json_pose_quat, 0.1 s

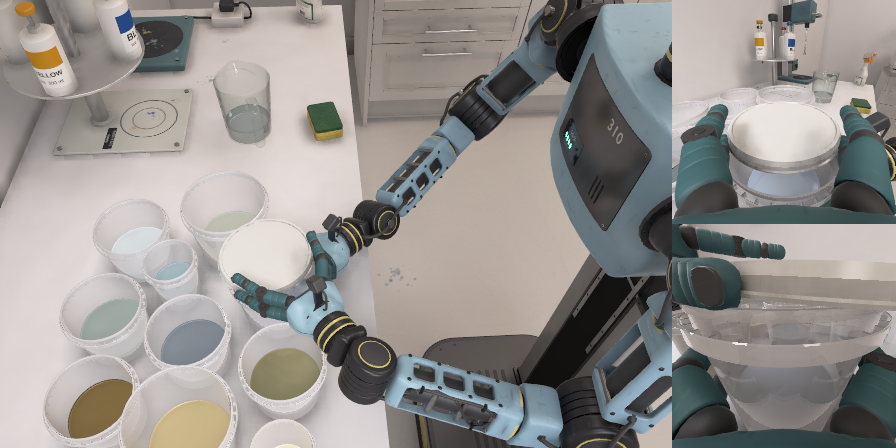R 551 11 74, 79 61 0, 61 -79 0, 112, tips 19 -69 127, 19 71 127, -19 67 129, -19 -66 129. L 549 31 160, 55 -83 -7, -84 -55 0, 112, tips 19 67 131, 19 -67 131, -19 -70 129, -19 70 129. Camera 486 521 874, -3 -62 -78, -100 5 0
{"right": {"position": [0.551, 0.011, 0.074], "rotation": [0.228, -0.668, -0.230, -0.670], "gripper": 0.112, "thumb": [0.019, -0.069, 0.127], "index": [0.019, 0.071, 0.127], "middle": [-0.019, 0.067, 0.129], "ring": [-0.019, -0.066, 0.129]}, "left": {"position": [0.549, 0.031, 0.160], "rotation": [0.325, 0.643, -0.345, 0.601], "gripper": 0.112, "thumb": [0.019, 0.067, 0.131], "index": [0.019, -0.067, 0.131], "middle": [-0.019, -0.070, 0.129], "ring": [-0.019, 0.070, 0.129]}}

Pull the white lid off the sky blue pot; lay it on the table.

{"right": {"position": [0.549, 0.012, 0.066], "rotation": [0.228, -0.671, -0.232, -0.667], "gripper": 0.109, "thumb": [0.019, -0.029, 0.131], "index": [0.019, 0.002, 0.126], "middle": [-0.019, -0.010, 0.119], "ring": [-0.019, 0.009, 0.119]}, "left": {"position": [0.551, 0.028, 0.167], "rotation": [0.326, 0.644, -0.343, 0.601], "thumb": [0.019, 0.066, 0.131], "middle": [-0.019, -0.021, 0.136], "ring": [-0.019, 0.020, 0.136]}}
